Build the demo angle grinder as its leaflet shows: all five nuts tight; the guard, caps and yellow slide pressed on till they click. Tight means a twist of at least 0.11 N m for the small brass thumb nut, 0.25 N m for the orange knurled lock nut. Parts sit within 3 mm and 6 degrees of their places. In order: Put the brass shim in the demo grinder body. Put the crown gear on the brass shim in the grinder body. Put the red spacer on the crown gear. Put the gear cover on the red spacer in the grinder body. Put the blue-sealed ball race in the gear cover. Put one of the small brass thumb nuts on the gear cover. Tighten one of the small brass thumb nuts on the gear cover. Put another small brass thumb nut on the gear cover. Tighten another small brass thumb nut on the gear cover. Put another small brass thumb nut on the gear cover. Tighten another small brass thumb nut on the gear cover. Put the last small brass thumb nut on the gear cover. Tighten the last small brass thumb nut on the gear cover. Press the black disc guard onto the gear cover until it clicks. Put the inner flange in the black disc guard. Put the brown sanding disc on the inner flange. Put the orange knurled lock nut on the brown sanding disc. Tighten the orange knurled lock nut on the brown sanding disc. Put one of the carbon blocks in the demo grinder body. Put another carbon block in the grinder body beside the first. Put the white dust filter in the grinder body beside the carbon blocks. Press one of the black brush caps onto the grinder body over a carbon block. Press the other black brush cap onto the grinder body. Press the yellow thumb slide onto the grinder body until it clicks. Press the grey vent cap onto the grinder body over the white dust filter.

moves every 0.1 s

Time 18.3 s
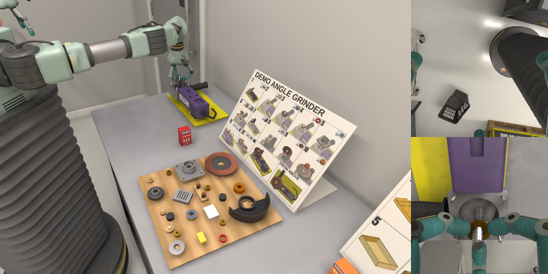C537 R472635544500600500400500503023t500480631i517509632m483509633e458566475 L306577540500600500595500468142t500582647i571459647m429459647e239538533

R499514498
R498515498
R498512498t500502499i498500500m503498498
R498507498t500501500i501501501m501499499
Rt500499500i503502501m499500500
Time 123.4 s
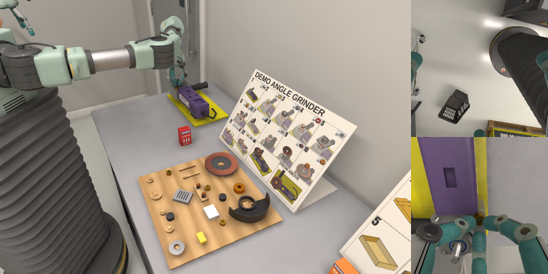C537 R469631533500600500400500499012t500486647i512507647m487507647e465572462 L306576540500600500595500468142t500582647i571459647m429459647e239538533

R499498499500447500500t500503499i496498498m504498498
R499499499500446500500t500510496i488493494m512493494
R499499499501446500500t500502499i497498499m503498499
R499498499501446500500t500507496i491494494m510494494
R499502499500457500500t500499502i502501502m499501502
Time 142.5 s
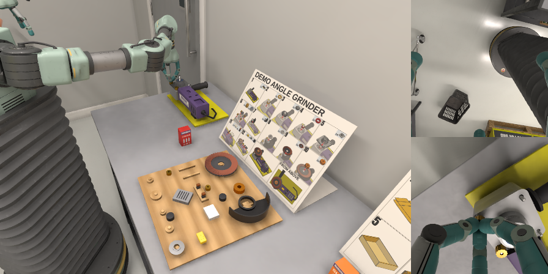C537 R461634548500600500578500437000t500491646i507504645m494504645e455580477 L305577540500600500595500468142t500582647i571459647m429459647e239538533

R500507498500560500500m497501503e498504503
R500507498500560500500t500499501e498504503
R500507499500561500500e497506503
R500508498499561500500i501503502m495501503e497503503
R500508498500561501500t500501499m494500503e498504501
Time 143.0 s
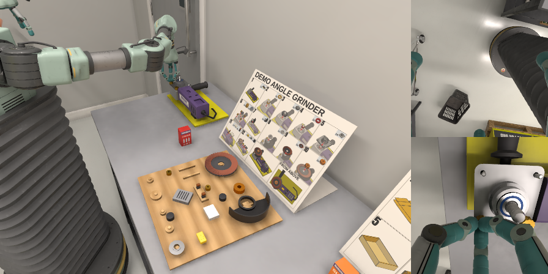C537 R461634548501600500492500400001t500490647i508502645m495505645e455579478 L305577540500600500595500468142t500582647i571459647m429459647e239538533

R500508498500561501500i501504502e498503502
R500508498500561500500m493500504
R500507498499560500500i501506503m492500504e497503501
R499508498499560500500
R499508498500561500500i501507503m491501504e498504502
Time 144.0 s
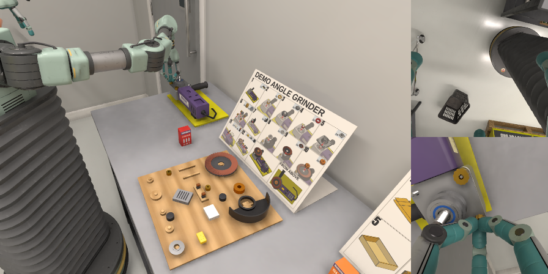C537 R461634548500600501406500535000t500490647i507502646m494503646e455580477 L305576540500600500595500468142t500582647i571459647m429459647e239538533

R499508499499561500500i503511504m489502505e497502502
R499507499500557500500i504511504m489503505
R499501499500539500500i504512504m488503505
R500496499m488504505
R500495499i505508503
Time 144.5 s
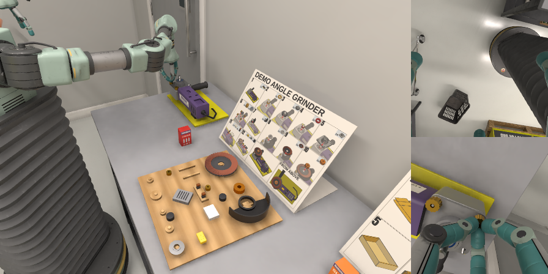C537 R461633548500600500462500592007t500490647i508511649m489503648e455579477 L306577540500600500595500468142t500582647i571459647m429459647e239538533

R500496499i501498500m495503502
Ri499493498m506500498
Rm509499497
Ri498496498m508498497
Ri499498499
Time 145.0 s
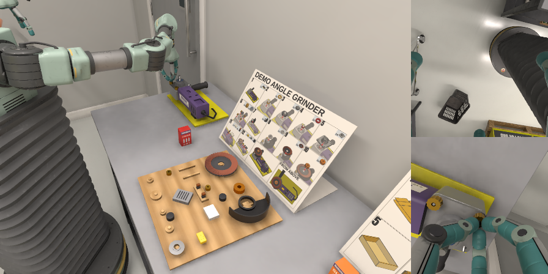C537 R461633548500600500462500593006t500490647i509506648m489506648e455579477 L306576540500600500595500468142t500582647i571459647m429459647e239538533

hold
R499499499500489500500
R499499499500468500500
R500498498500450500500
R500498498500442500500
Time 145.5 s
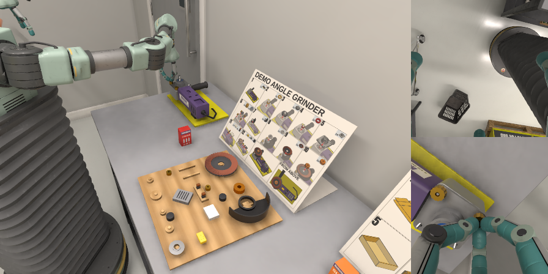C537 R461633548500600500433500575003t500491647i509505647m492505647e456577477 L306577540500600500595500468142t500582647i571459647m429459647e239538533

R500498499500441500500
R499499499500440500500
R499498499500440500500
R499499498500440500500
R499498499500440500500
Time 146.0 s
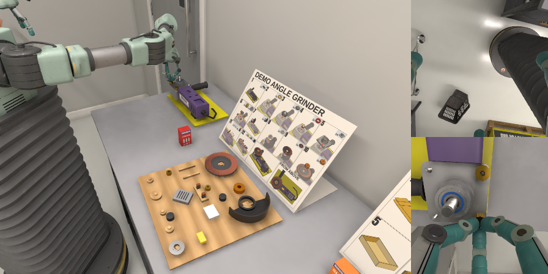C537 R461633548500600500401500487003t500491647i509505647m492505647e456573477 L306577540500600500595500468142t500582647i571459647m429459647e239538533

R499499499500440500500
R499498499500440500500
R499498498500440500500
R499498498500441500500
R500499499500441500500
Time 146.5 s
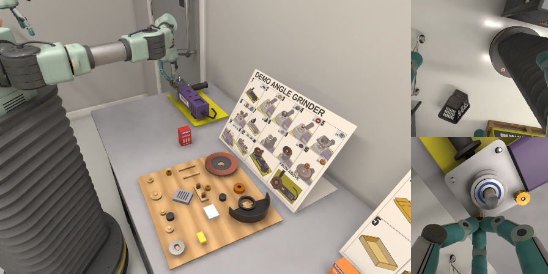C537 R461633548500600500455500411003t500491647i509505647m492505647e456570477 L306577540500600500595500468142t500582647i571459647m429459647e239538533

R500499499500440500500
R499499499500440500500
R499498498500440500500
R499498498500440500500
R499499498500440500500
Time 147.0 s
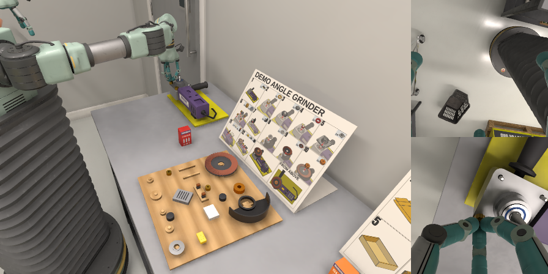C537 R461633548500600500548500412003t500491647i508505647m492505647e456567477 L306577540500600500595500468142t500582647i571459647m429459647e239538533

R500498499500440500500
R499498499500440501500e497501504
R499499499500440501500
R499499498500440500500
R500499498500440500500
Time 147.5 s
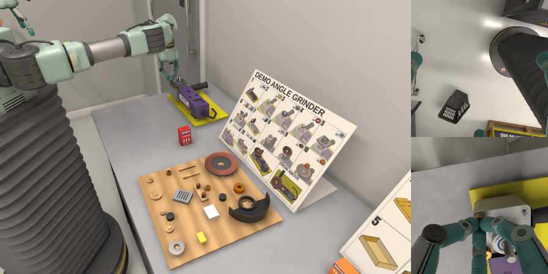C537 R461633548500600500600500491003t500491647i508505647m492505647e456565477 L306577540500600500595500468142t500582647i571459647m429459647e239538533

R500498499500440500500
R499498499500441500500
R499502499500452500500
R499509498500472500500
R500512498500502500500
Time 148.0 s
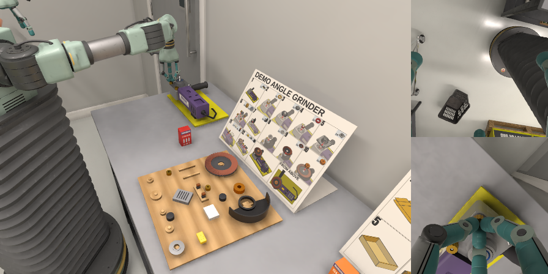C537 R461634548500600500575500566002t500491647i508505647m493504646e456564478 L306577540500600500595500468142t500582647i571459647m429459647e239538533

R500509498500531500500m499501500
R500509498500550500500m498502501
R499508498500559501500
R500508498500561501500m497502502
R500508498500561501500
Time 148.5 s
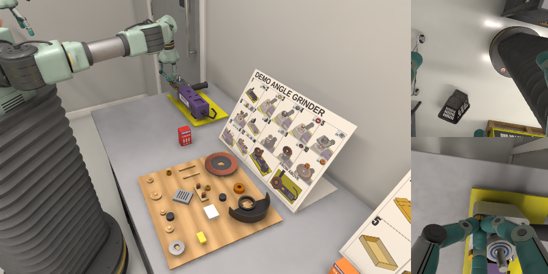C537 R461634548501600501600499501002t500491646i508505647m494504645e456566478 L306576540500600500595500468142t500582647i571459647m429459647e239538533

R499508498500561501500t500499500m496502502
R499508498499561500500i500499500m496502503
R499507498499561500500
R499507498500561500500t500499501
R499507498500561500500i499499500m495501504
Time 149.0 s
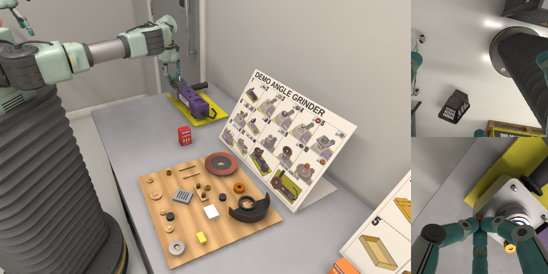C537 R461634548501600500558500418002t500491646i509505647m494505645e456567478 L306577540500600500595500468142t500582647i571459647m429459647e239538533

R499507498500561501500
R499508498500562501500m494501504e498516503
R500508497500562501500i496502499
R500509496500562501500i495502498m492498504
R500508497500562501500i494502498m490499504
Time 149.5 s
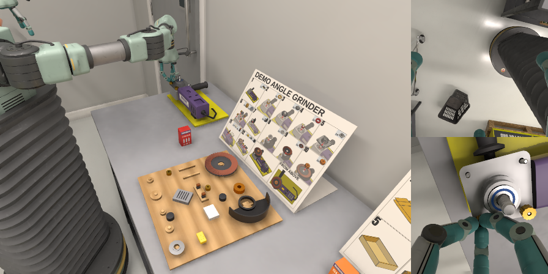C537 R461634548501600500465500406003t500490647i512501648m495505646e456571477 L305576540500600500595500468142t500582647i571459647m429459647e239538533

R500508498500562500500i494503497m490499504
R499508498500562500500m489500505
R499508499500561500500i494504498
R500507499500561500500t500501499i494503498m488501505
R500507499500561500500i494503498m487501505
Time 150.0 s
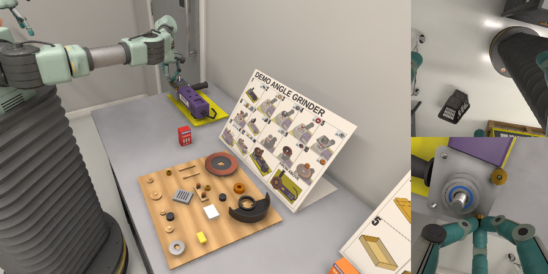C537 R461634548500600500403500477002t500490647i509505646m495504645e456574477 L305576540500600500595500468142t500582647i571459647m429459647e239538533

R500507499500561500500i498500499m487502505
R500507499500561500500i499499500m486502505
R500507499499561500500t500502499m485503506
R500507498499562501500
R501507498500562500500t500502500m485504507
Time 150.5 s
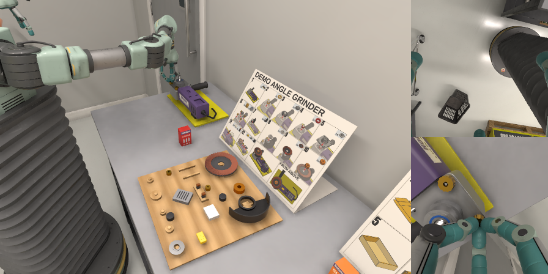C537 R461634548500600500426500567001t500490646i508506646m494503645e455577477 L305576540500600500595500468142t500582647i571459647m429459647e239538533

R501503498500550500500m484505507
R500497498500529500500i500499500
R500494498
R501495499t500500499m485505505
Rt500499500m502501499
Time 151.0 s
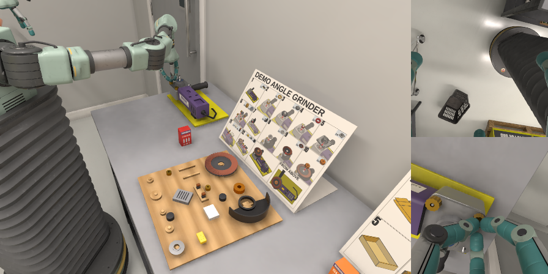C537 R461633548500600500462500593010t500491646i508505646m480507651e455578477 L306577541500600500595500468142t500582647i571459647m429459647e239538533

Rm510498496
Rm512498495
Rm508498497
hold
R500499499500497500500
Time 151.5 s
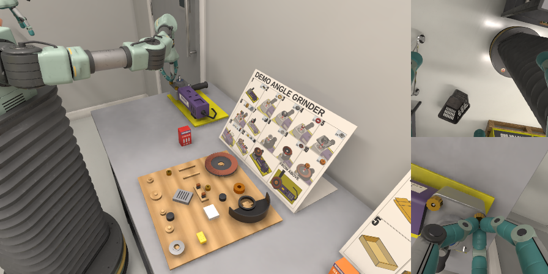C537 R461633548500600500463500593004t500490647i508505646m491505647e455578477 L306576540500600500595500468142t500582647i571459647m429459647e239538533

R500499499500478500500
R499498499500458500500
R499498498500445500500
R499498498500441500500
R500499498500440500500
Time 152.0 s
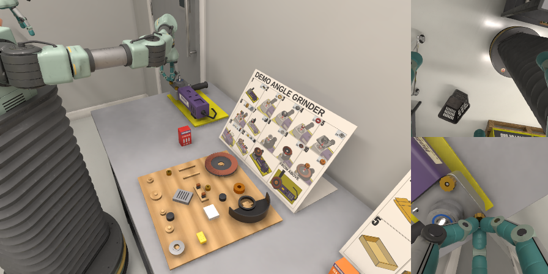C537 R461633548500600500415500553003t500490647i508505646m492505647e456575477 L306576540500600500595500468142t500582647i571459647m429459647e239538533

R500498499500440500500e497497505
R500499499500440500500
R499499499500440500500
R499499499500440500500
R499498499500440500500
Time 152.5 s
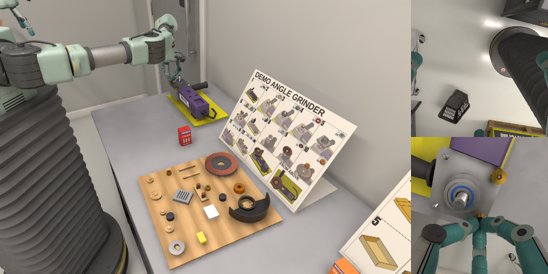C537 R461633548500600500409500459003t500490647i508505646m492505647e456573477 L306577540500600500595500468142t500582647i571459647m429459647e239538533

R499498498500440500500
R499498499500440500500
R499498498500441500500
R499499499500441500500
R499498498500440500500
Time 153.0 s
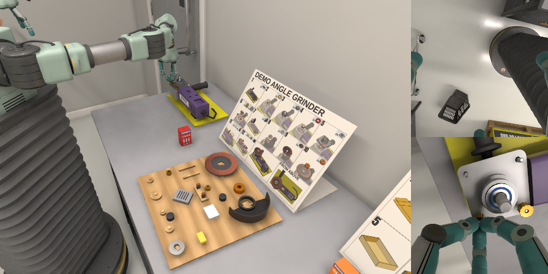C537 R461633548500600500482500402003t500490647i508505646m492505647e456569477 L306577540500600500595500468142t500582647i571459647m429459647e239538533

R500499499500440500500
R499498499500440500500
R500498499500440500500
R499499498500440500500
R499499498500440500500
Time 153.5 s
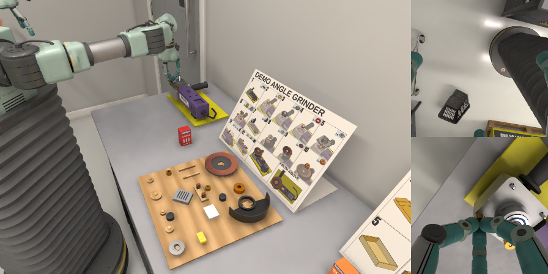C537 R461633548501600500571499430003t500490647i508504646m492505647e456566477 L306577540500600500595500468142t500582647i571459647m429459647e239538533

R499498498500440501500
R500498499500440501500
R500499499500440500500
R499499499500440500500
R499498498500440500500
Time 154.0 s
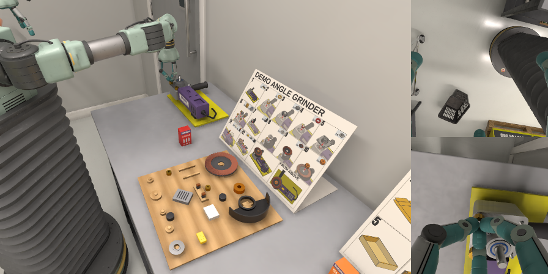C537 R461633548500600500598500520003t500490647i508504646m492505647e456564477 L306577540500600500595500468142t500582647i571459647m429459647e239538533

R499499498500444500500
R499506498500462500500
R499511499500486500500
R500510499500517500500
R501508498500542500500
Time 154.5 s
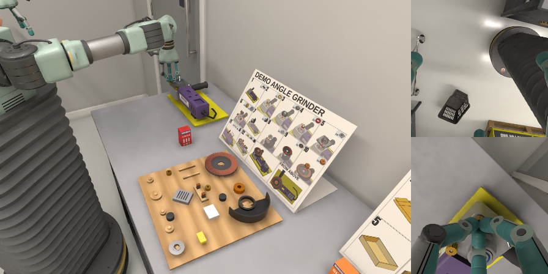C537 R461634548501600501580499561001t500490647i508504646m493503646e455563478 L305576540500600500595500468142t500582647i571459647m429459647e239538533

R501508498500556501500m499502501e499513503
R500508498499560501500i501502501m498503501e498513502
R500508497499561501500m498503502e498512503
R500508497499561501500i501502502e498511502 Le502501501
R500508497500562500500i501502502e499510501
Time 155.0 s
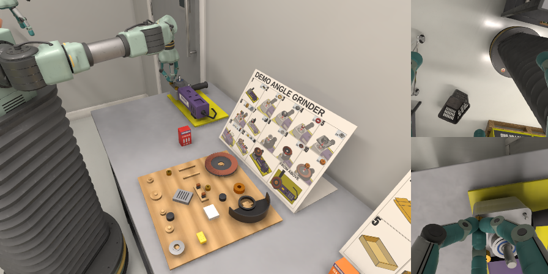C537 R461634548500600501596500473002t500490647i508504645m492504645e456566478 L306577540500600500595500468142t500582647i571459647m429459647e239539533

R499508497500562500500e499511501
R499508497499561500500i502502502m498503503e497512503
R499508497499561501500
R499508497500561501500
R499508497500561501500i501502502m496502503
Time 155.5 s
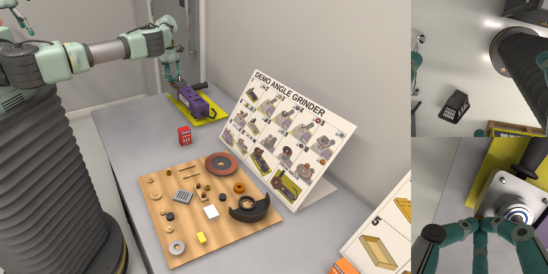C537 R461634548501600501532500405002t500490647i508504646m494506646e456569478 L306576540500600500595500468142t500582647i571459647m429459647e239538533

R500509497500562501500
R500509496500562501500i501505502
R500509497500562501500m493500503
R499509497499561501500i501506503m493500503
R499508497499561501500i501507503m492499503
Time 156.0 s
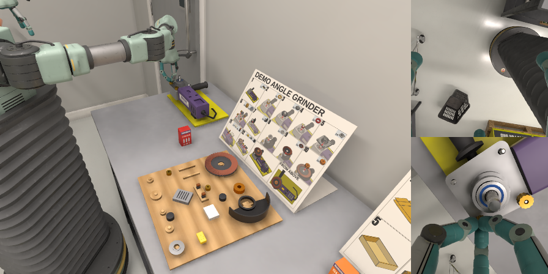C537 R461634548500600501439501421001t500490647i508502646m495506646e456571477 L306576540500600500595500468142t500582647i571459647m429459647e239538533

R498508498499561500500i501508503
R498508498499562500500i501509503m491499503
R498508499500561500500
R498508499500561500500i502510503m490499503
R498508499500561500500i502511503
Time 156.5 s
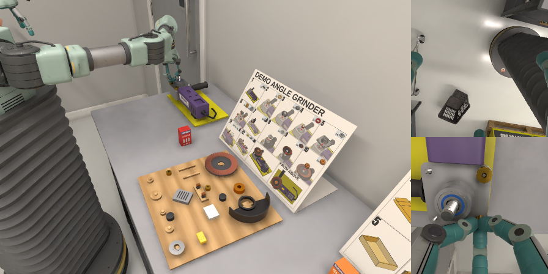C537 R461634547501600500400501506001t500490647i508502646m493505646e456574477 L306576540500600500595500468142t500582647i571459647m429459647e239538533

R498508499500561501500i502511503
R499508498500562501500i502512503m492502503
R499508498500561501500m493503504
R499507499500558500500i503512503m493504504
R499501499499540500500
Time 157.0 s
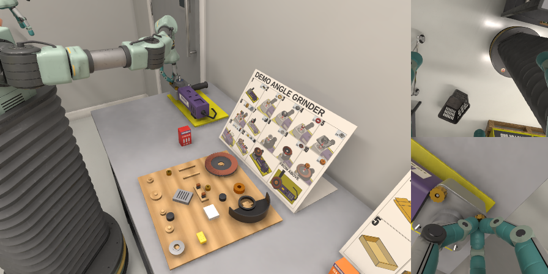C537 R461634548500600501447500585002t500490647i506505646m491502646e455578477 L306576540500600500595500468142t500582647i571459647m429459647e239538533

R499496499i504510503m493505504
R499495500i505507503m494505503
R499495499i502497500m500502500
Ri499492499m505499498
Ri498492498m506498498
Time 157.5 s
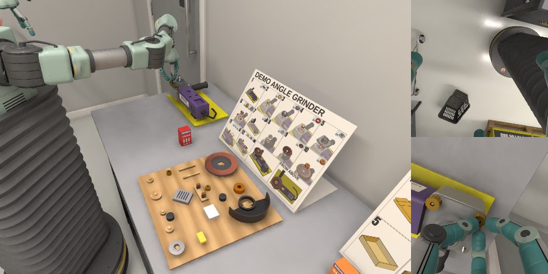C537 R461633548500600499462501593010t500490647i510510648m487506649e455577477 L306577541500600500595500468142t500582647i571459647m429459647e239538533

Ri498495498m505498498
hold
hold
R499499499500479500500e497503503
R499499499500457500500
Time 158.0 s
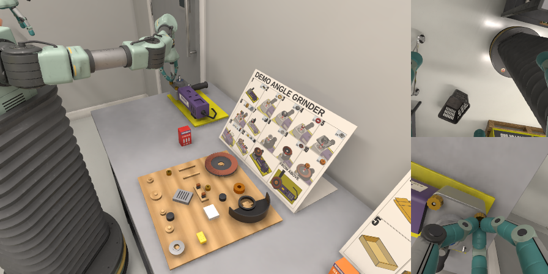C537 R461633548500600500456501590003t500490647i508505646m492505647e455577477 L306577540500600500595500468142t500582647i571459647m429459647e239538533

R499499498500443500500
R500498499500441500500
R500498498500440500500
R500499499500440500500
R499499499500440500500
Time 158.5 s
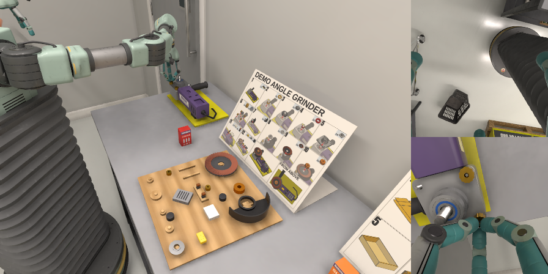C537 R461633548501600500401501516003t500490647i508505646m492505647e456574477 L306576540500600500595500468142t500582647i571459647m429459647e239538533

R499499499500440500500
R499498499500440500500
R499498498500440500500
R499498498500440500500
R499498498500441500500
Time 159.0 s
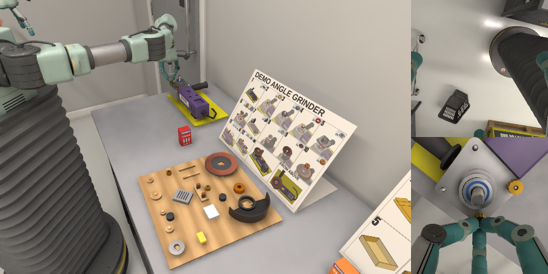C537 R461633548501600500431500427003t500490647i508505646m492505647e456570477 L306577540500600500595500468142t500582647i571459647m429459647e239538533

R499499499500441500500
R500499499500440500500
R500499499500440500500
R499498499500440500500
R499498499500440500500
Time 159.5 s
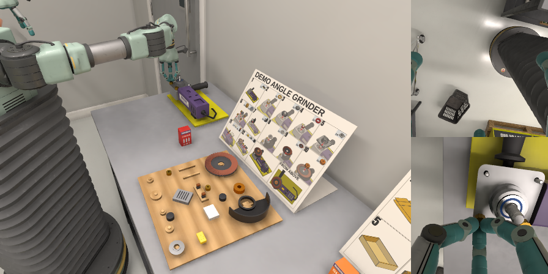C537 R461633548500600500521500402003t500490647i507505646m492505647e456567477 L306577540500600500595500468142t500582647i571459647m429459647e239538533

R500499498500440500500
R500499498500440500500
R499498498500440500500
R499498499500440500500
R499498499499440500500
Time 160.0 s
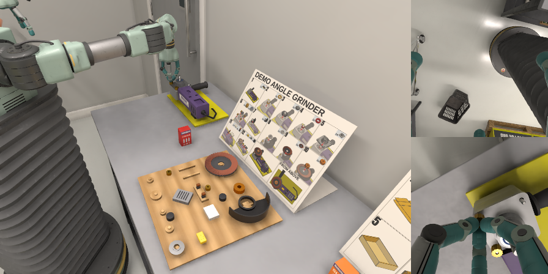C537 R461633548500600500593500463003t500490647i508505646m492505647e456565477 L306577540500600500595500468142t500582647i571459647m429459647e239538533

R499499499499440500500
R499499499500440500500
R499499498500440500500
R500499498500444500500
R500505498500462500500
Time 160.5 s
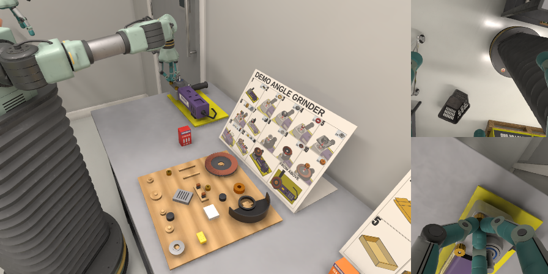C537 R461633548501600500588500547003t500490647i508505646m492505647e456563478 L306577540500600500595500468142t500582647i571459647m429459647e239538533

R499511499500486500500
R500511498500517500500
R500508498500542501500m498502501e498513504
R500508498500556501500m498503502e499514503
R500507498500560501500m497503502
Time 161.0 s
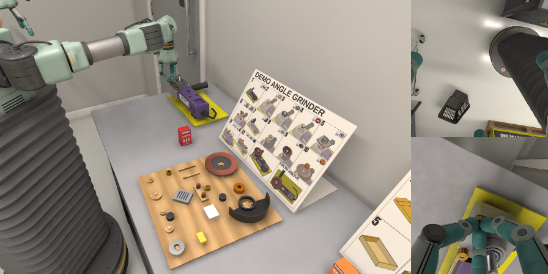C537 R461634548501600501595499530001t500491646i508505646m494503645e456565478 L305577540500600500595500468142t500582647i571459647m429459647e239539533

R500507498500561501500m496503503
R500507498500562500500i500499500
R500507498500562500500
R499507498499561500500m495503504
R499507498500561501500m495504504
